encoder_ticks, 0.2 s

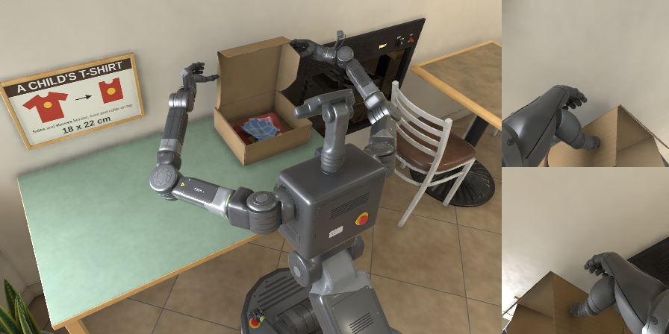R joints 80 51 -43 63 123 -45 33, 698 -317 311, 24 97 -9, 97 -24 2, 75, tips 15 2 124, 21 92 125, 4 92 126, -13 93 121, -27 91 108. L joints 87 35 -60 78 87 -24 74, 709 66 312, 18 -98 -9, -98 -18 -2, 76, tips 15 -2 124, 21 -92 126, 4 -92 125, -13 -93 122, -27 -91 108. Torso joints 190. Base. Camera -514 648 1157, 59 -39 -71, -51 -86 4
2963,2631,1561,2765,3444,1537,2425,75,15,2,124,21,92,125,4,92,126,-13,93,121,-27,91,108,3038,2447,1368,2930,3040,1773,2890,76,15,-2,124,21,-92,126,4,-92,125,-13,-93,122,-27,-91,108,190,0,0,2048

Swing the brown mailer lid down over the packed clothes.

2971,2615,1565,2747,3455,1501,2398,76,15,2,124,21,92,125,4,92,126,-13,93,121,-27,94,107,3033,2429,1386,2911,3113,1750,2797,76,16,-1,124,21,-92,126,4,-92,125,-13,-93,122,-28,-95,107,190,0,0,2048
